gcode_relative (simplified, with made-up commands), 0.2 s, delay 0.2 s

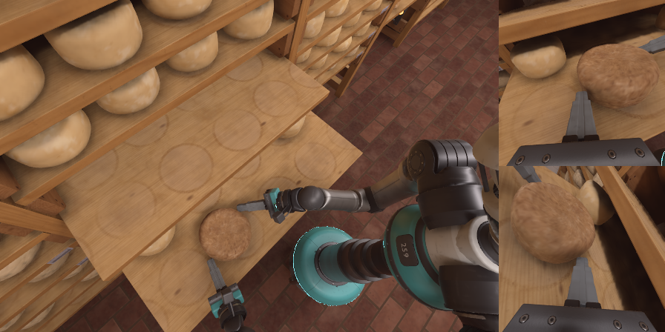R 454 -138 48, 85 1 -53, 35 -76 55, 0. L 534 33 39, 44 -74 -51, -88 -48 -6, 0. Camera 457 58 813, -3 -41 -91, -100 -3 4

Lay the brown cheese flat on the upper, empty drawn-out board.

T1 G91 G1 X1.1 Y2.3 Z0.0
T2 G91 G1 X-2.2 Y-4.1 Z0.3
